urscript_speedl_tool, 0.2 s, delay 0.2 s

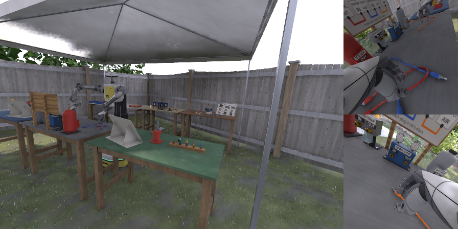R -1529 500 2199, 12 99 -5, -49 2 -87, 26, tips 15 30 134, 26 72 135, 6 72 135, -11 43 71. L -980 500 1996, -6 98 20, 94 -2 35, 24, tips 15 -31 134, 26 -71 136, 7 -71 135, -11 -43 71. Base. Camera 586, 1 19 98, 100 -4 0

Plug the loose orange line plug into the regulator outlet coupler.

speedl(in_tool([0.010, 0.077, -0.003, -0.05, -0.04, 0.43]), a=5) # right
rq_move(191) # right
set_thumb([0.000, 0.000, 0.000]) # right
set_index([0.000, 0.000, 0.000]) # right
set_middle([0.000, 0.000, 0.000]) # right
set_ring([0.000, 0.000, 0.000]) # right
speedl(in_tool([0.000, 0.000, 0.000, 0.00, 0.00, 0.00]), a=5) # left
rq_move(197) # left
set_thumb([0.000, 0.000, 0.000]) # left
set_index([0.000, 0.000, 0.000]) # left
set_middle([0.000, 0.000, 0.000]) # left
set_ring([0.000, 0.000, 0.000]) # left
set_base([0.000, 0.000, 0.00])
